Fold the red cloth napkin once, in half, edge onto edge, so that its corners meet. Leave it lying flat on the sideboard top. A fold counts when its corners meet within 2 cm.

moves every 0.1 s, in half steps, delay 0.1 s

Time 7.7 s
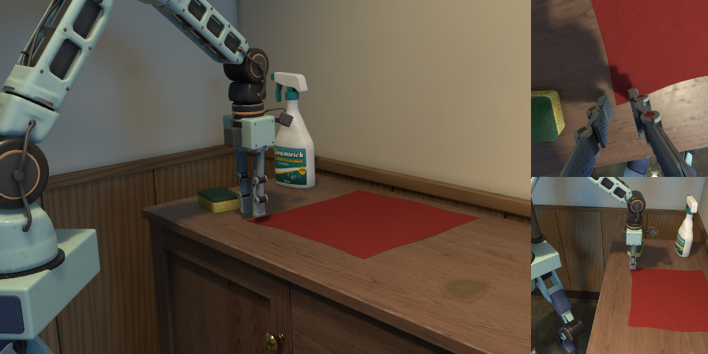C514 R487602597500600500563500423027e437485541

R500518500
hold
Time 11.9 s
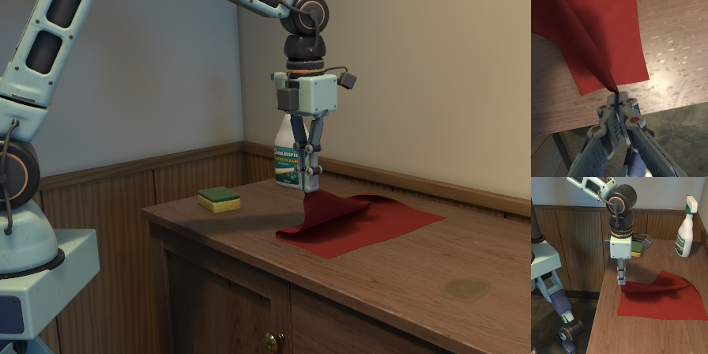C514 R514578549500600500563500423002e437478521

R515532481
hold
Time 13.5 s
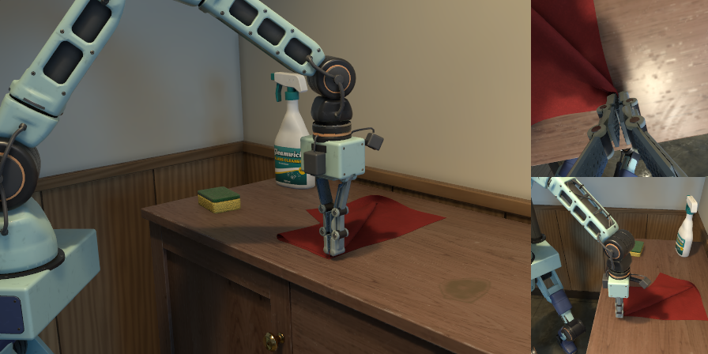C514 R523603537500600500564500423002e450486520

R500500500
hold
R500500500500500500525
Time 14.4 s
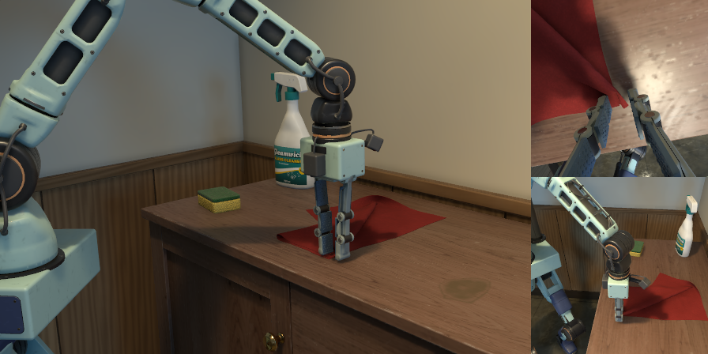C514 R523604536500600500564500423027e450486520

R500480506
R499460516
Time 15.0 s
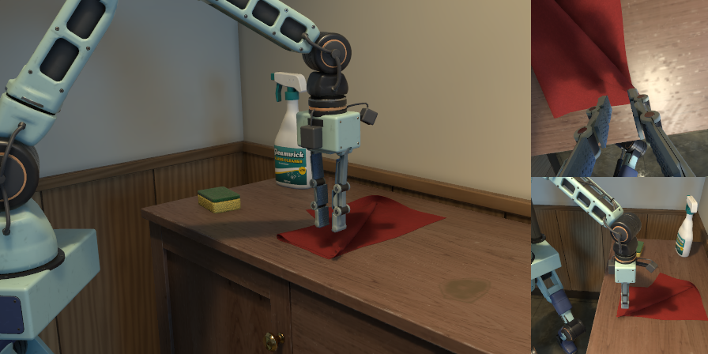C514 R522593547500600500568500427027e447484522

R489484602500460500500
R489490602500460500500
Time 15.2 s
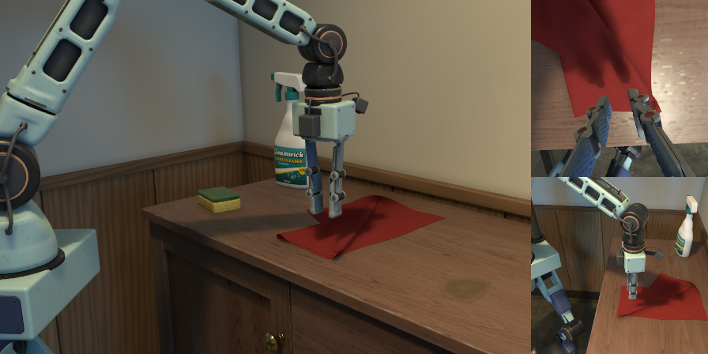C514 R521590557500600500578500437027e446485524

R491494604500458500500
R490498605500458500500
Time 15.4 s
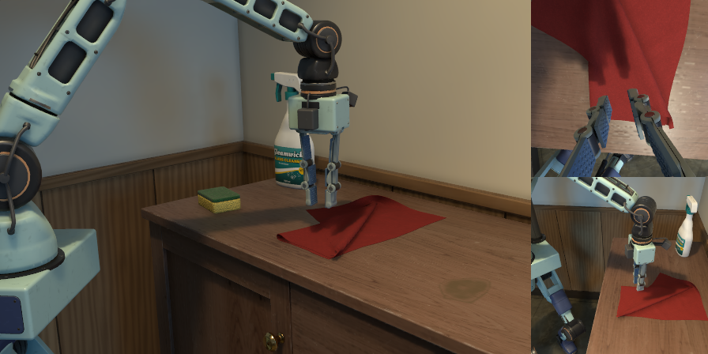C514 R520589568500600500586500450027e447486528

R490502605500458500500
R490504605501456501500
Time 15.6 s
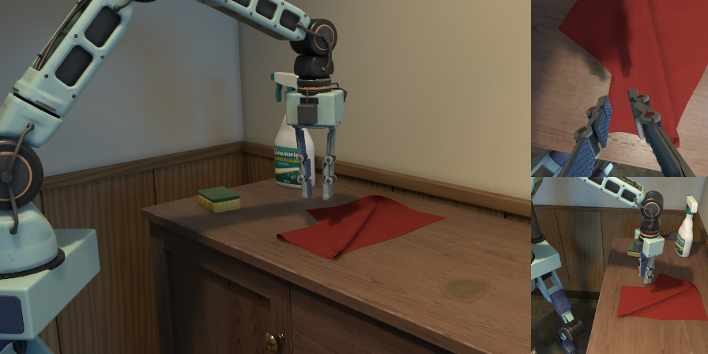C514 R519589577500600499592500460027e449489532

R491504604503458500500
R491504601501458499500
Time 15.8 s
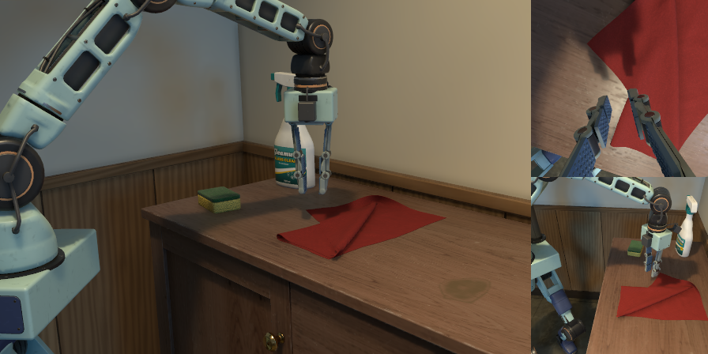C514 R517589588499600499597500476027e452493537

R490506589501458499500
R493506578500458500500
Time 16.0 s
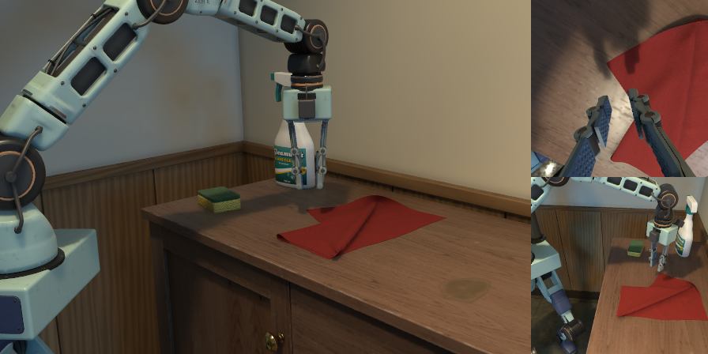C514 R516590602500600500600500496027e453497542

R496504557500464500500
R496504540501470499500
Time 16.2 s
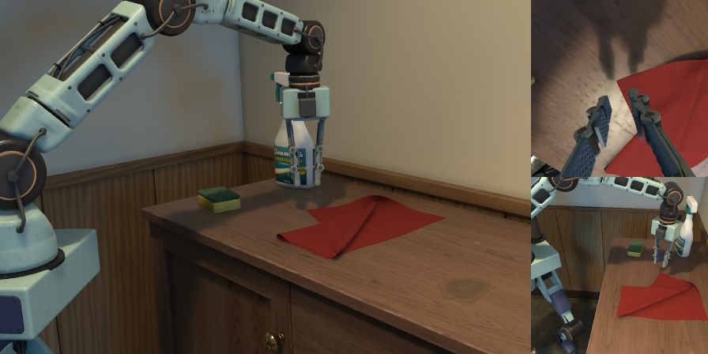C514 R515590609500600499599500511027e455501547

R498502520503482500500
hold
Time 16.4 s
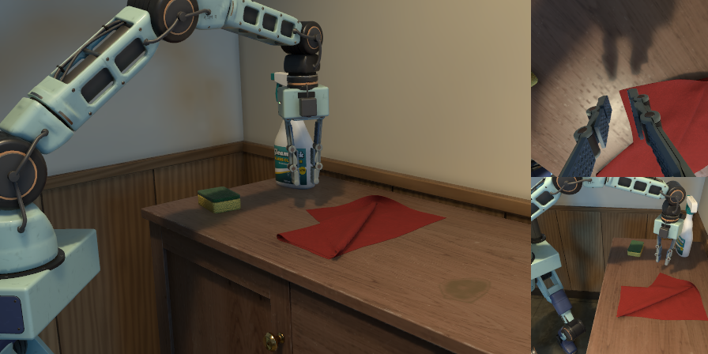C514 R515591612500600499598500519027e456504549

hold
hold
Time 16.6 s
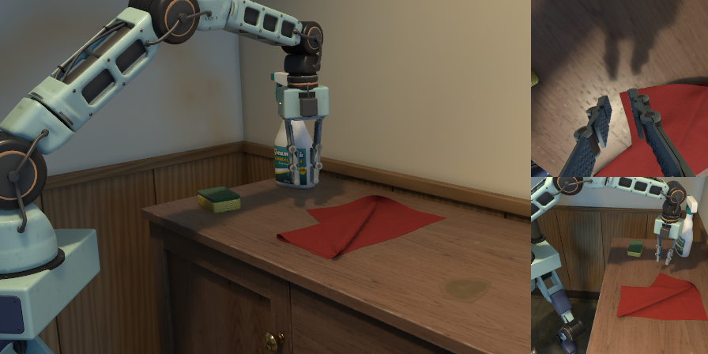C514 R515591613500600500598500522027e456505550

R505514488
R509532478
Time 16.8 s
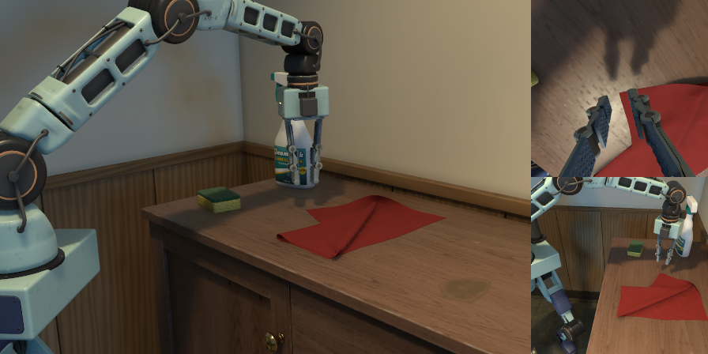C514 R515591613500600500598500522027e456505549

R509546473500502500500
R506550479
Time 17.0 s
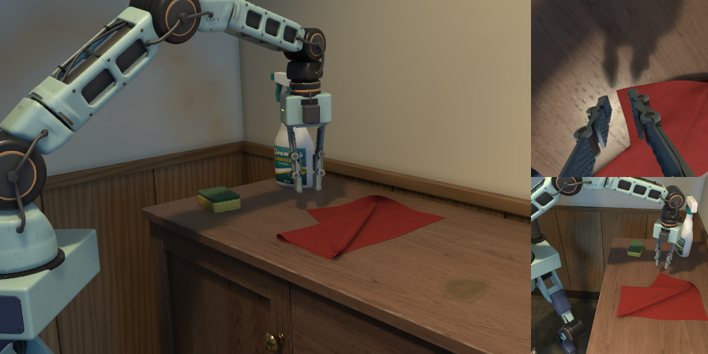C514 R516594611500600500598500522027e457505548

R505542486
R503532494500502500500
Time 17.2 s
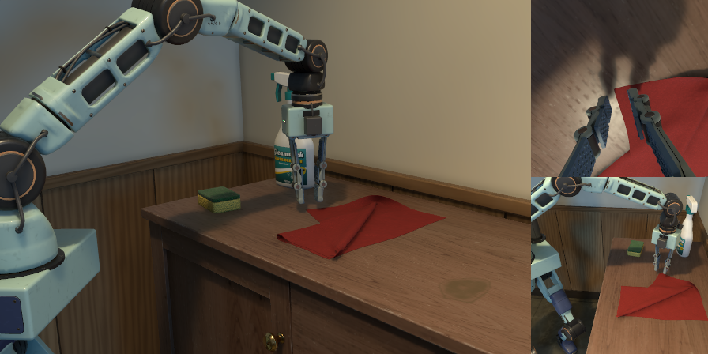C514 R517599609500600500598500521027e458505547

R501524499
R501520501
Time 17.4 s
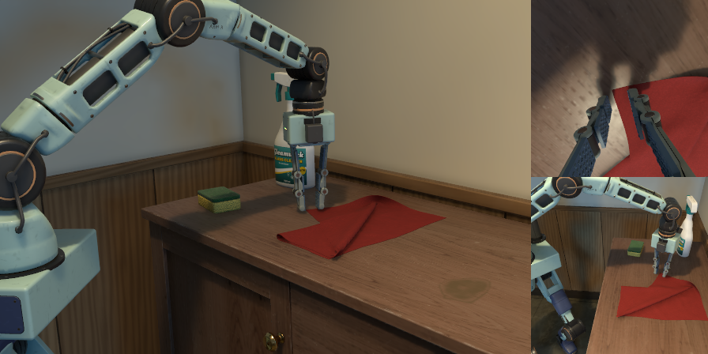C514 R517604608500600500598500520027e459506547

R504512501
R506510503500500500491
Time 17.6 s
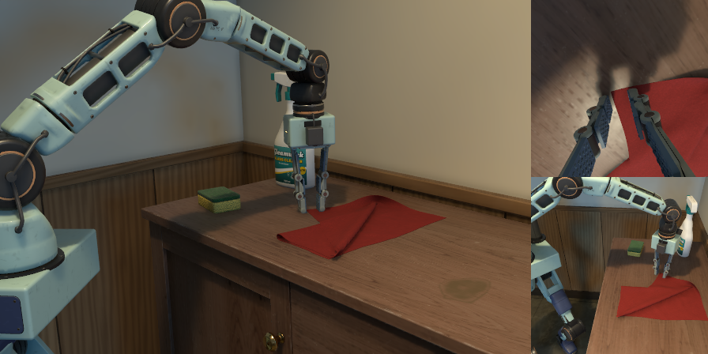C514 R517605608500600500598500520027e459506548

R507510501
R507510501499500501483
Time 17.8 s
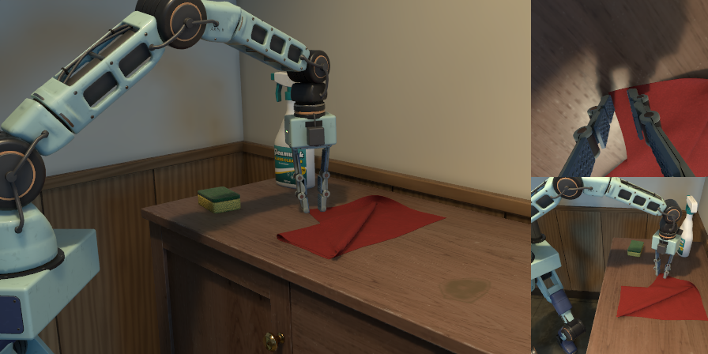C514 R518605608501600501598499520023e460507548

R506510503
R506508503499498501495
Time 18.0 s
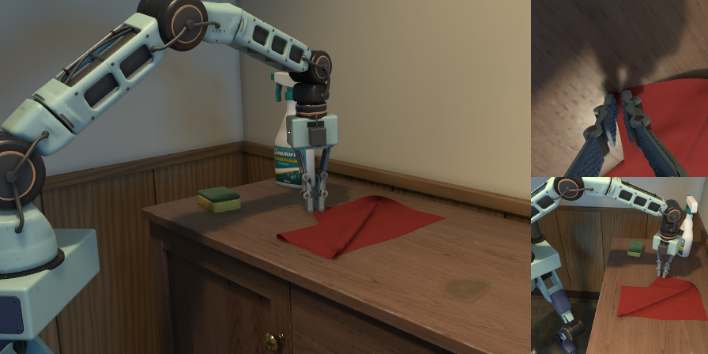C514 R519605608501600500598499520009e460508548

R506508503499498501495
R504506501
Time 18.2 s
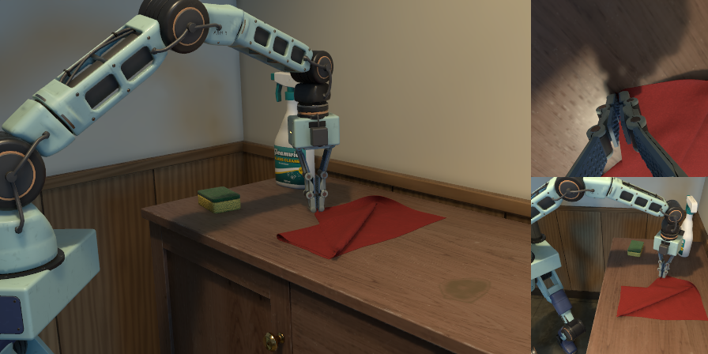C514 R520605608501600500598499521002e460509548

hold
hold
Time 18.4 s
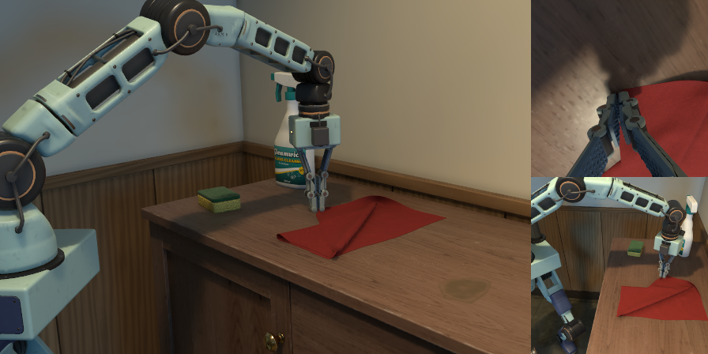C514 R520605609500600500598500521002e461509549

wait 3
R510484493
R519460485
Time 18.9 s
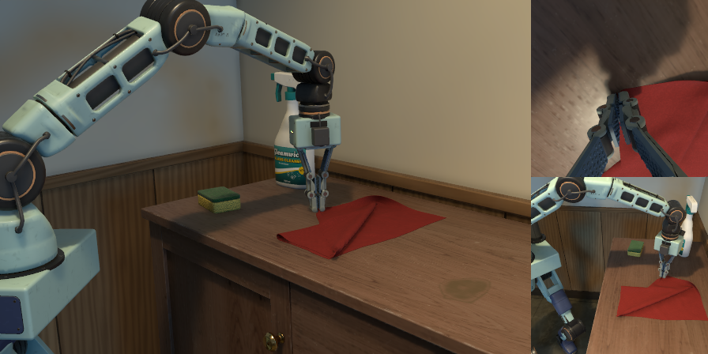C514 R520605609500600500598500521002e461509549

R532438478
R543428472500504500500
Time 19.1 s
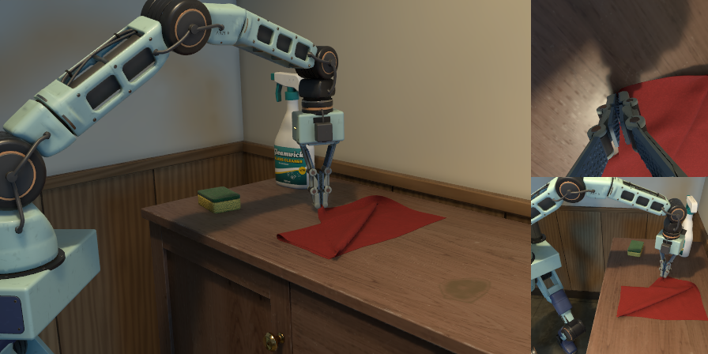C514 R523601607500600500598500521002e461509548

R557428465500516500500
R568432462500530500500
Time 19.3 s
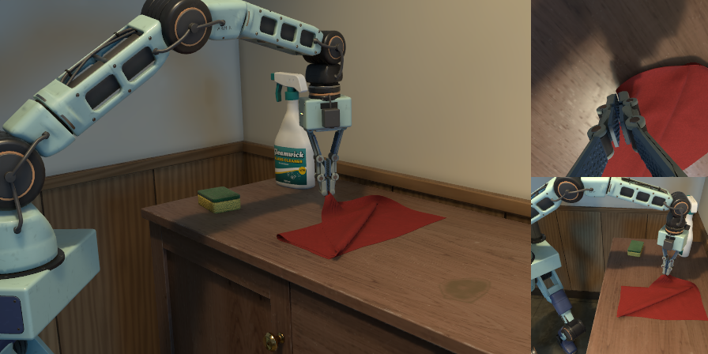C514 R527593604500600500598500519002e462509546

R578440458501542499500
R582450453504546496500
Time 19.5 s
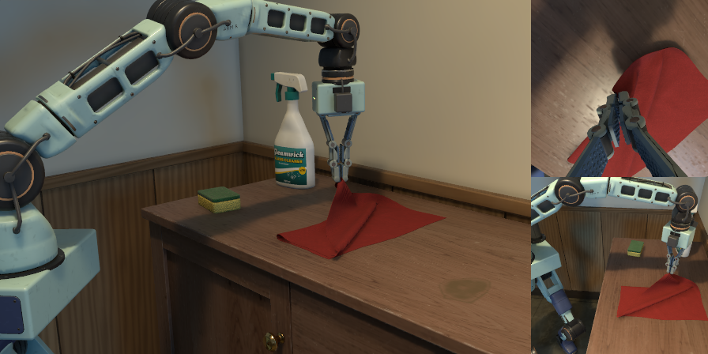C514 R534586600500600500600500509002e465512546

R580460449507546490500
R577472449508546486500
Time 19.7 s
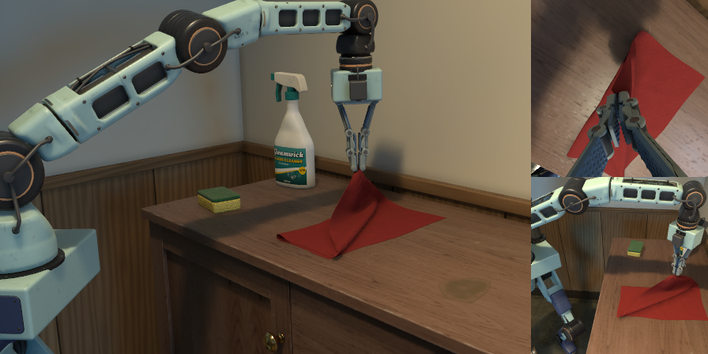C514 R541581596501600501600499496002e469518546

R568488457511546485500
R557500468511542488500
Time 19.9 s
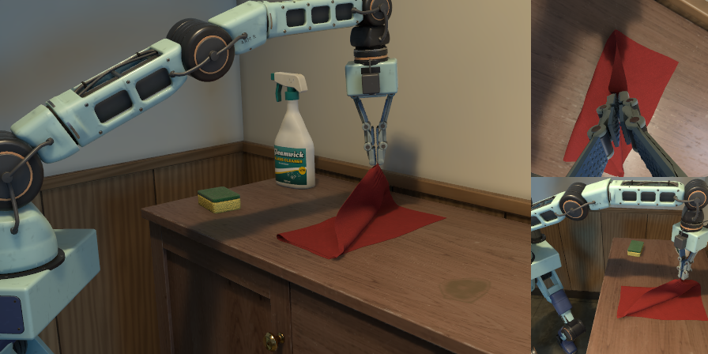C514 R551577589507600504597494475002e471520544

R536502482505524494500
R515502495501508496500
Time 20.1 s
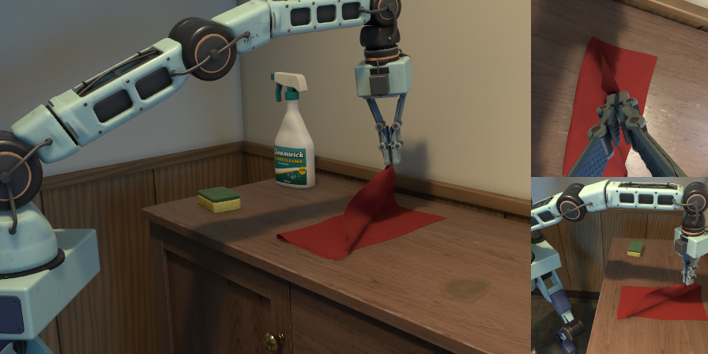C514 R557577586512599506591492459002e472520541

R501502501
hold
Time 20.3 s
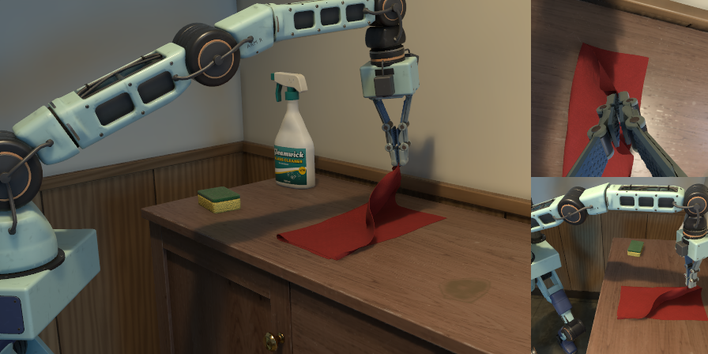C514 R559577585513599507589491456002e473521541

hold
hold
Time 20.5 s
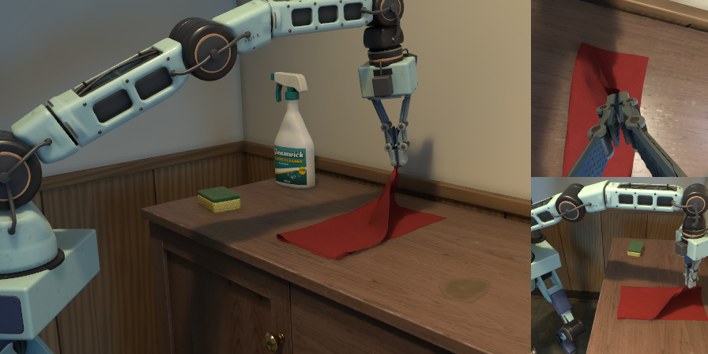C514 R559577585514599507589491456002e472520540

hold
hold
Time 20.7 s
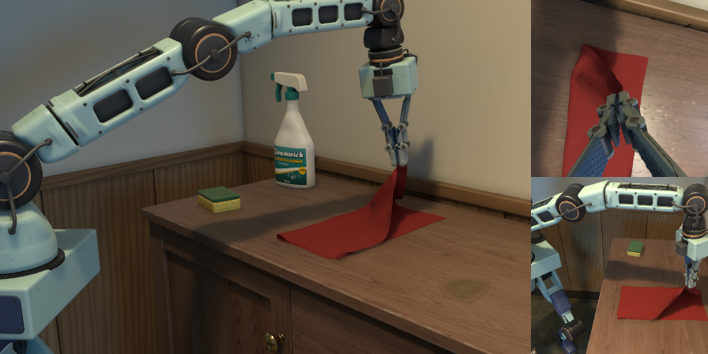C514 R559577585514599507589491456002e472519540

hold
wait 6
R520514494503506497500
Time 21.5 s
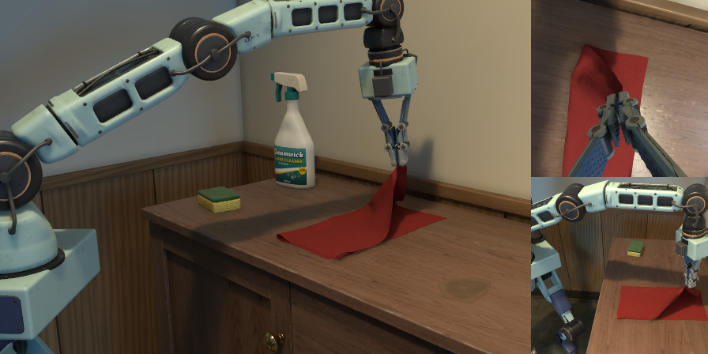C514 R559577585514599507589491456002e472519540

R541530489504512493500
R553548487505516491500
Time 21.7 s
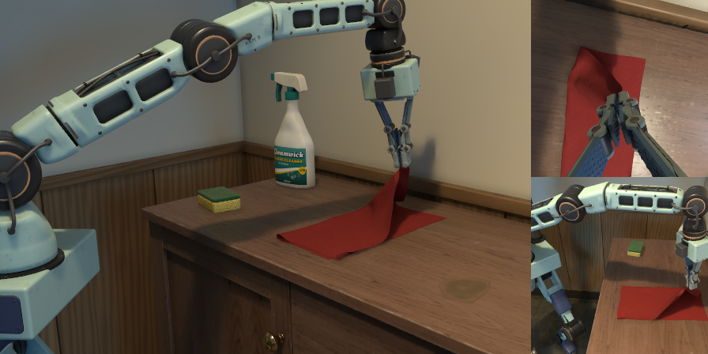C514 R562579584515599507588490454002e473520540

R553556490507516490500
R551562493507516490500
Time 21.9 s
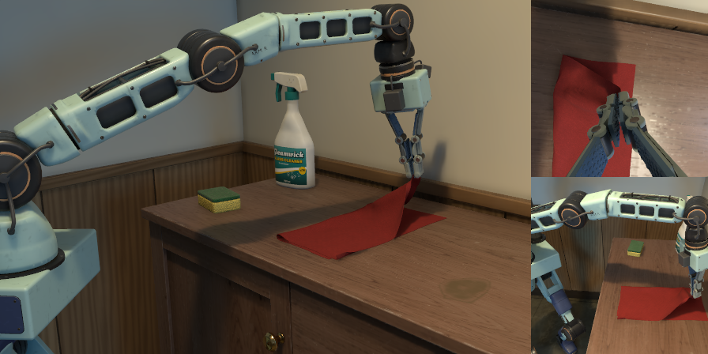C514 R567584583519598508585488448002e475524540

R546564494508516491500
R538562500507514493500
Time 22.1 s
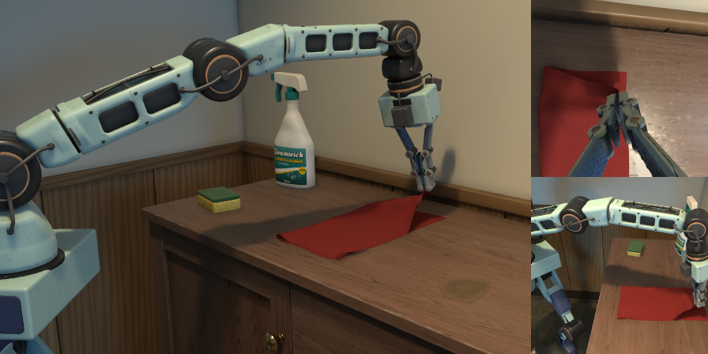C514 R572591582523597510581487443002e476528539

R530552500505512494500
R523540502505512494500
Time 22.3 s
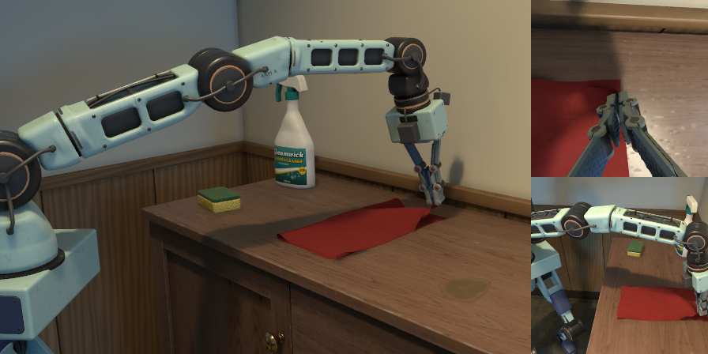C514 R576598582525596511578486439002e478532539

R516528501504510496500
R507514501
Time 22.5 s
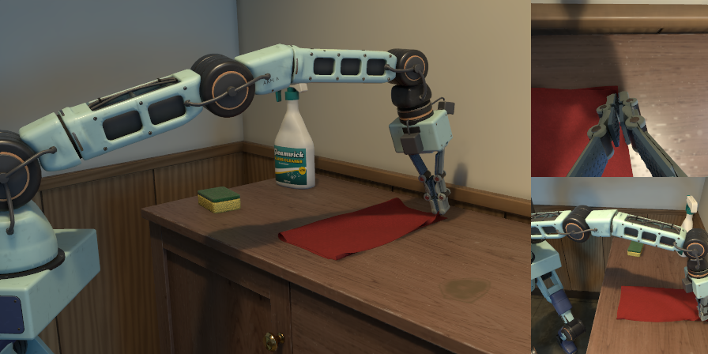C514 R578602582527596511575486435002e479534539

hold
hold
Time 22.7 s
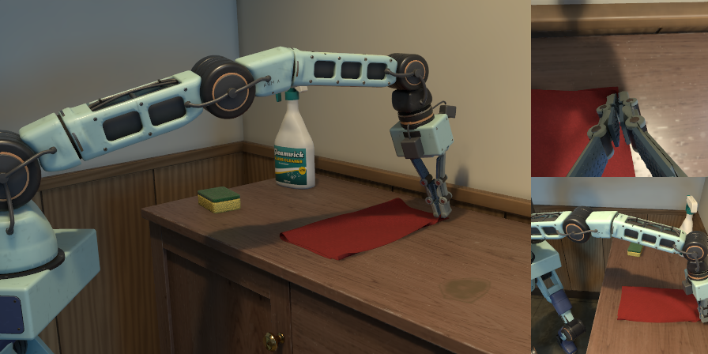C514 R579603582528595511574486434002e479535539

hold
hold
R500500500500500500525
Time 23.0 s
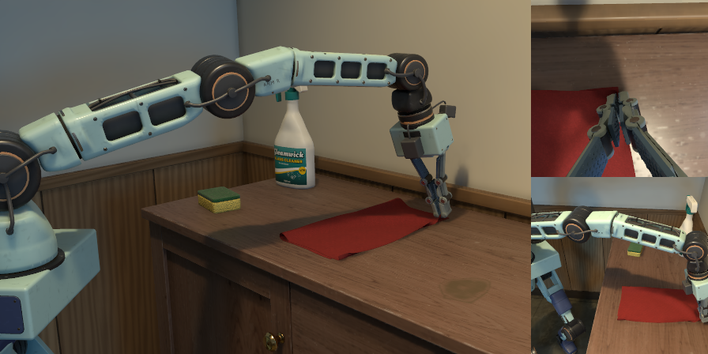C514 R579603582528595511574486434002e479535539

hold
hold
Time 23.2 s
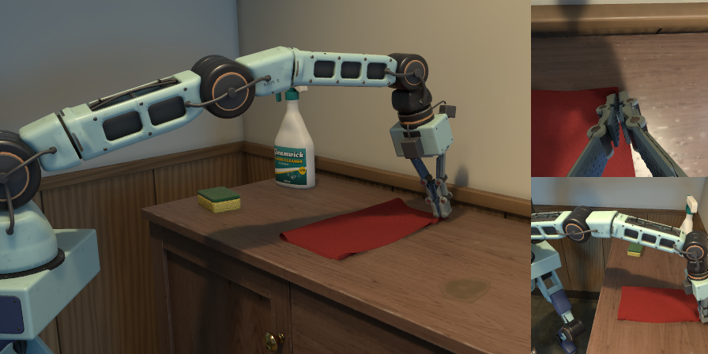C514 R579603582528595511574486434005e479535539

hold
hold
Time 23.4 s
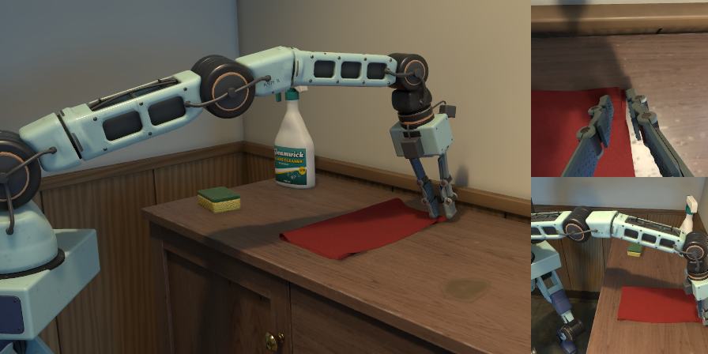C514 R579603582528595511574486434027e479535539

hold
R499488499
